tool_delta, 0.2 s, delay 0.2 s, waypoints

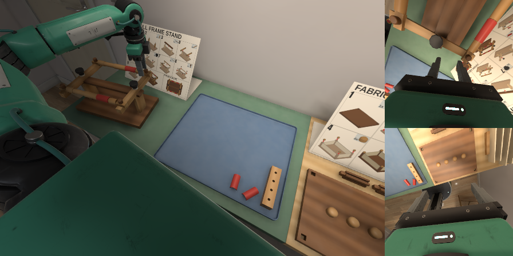R 500 262 62, 0 100 0, 80 0 -60, 110. L -207 429 628, -3 100 0, 3 0 100, 41. Base. Head 37 53. Camera 650, 0 80 60, 100 0 0

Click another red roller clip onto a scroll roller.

R500500500500500500500 L426426504501500476500 B500500500 E499500
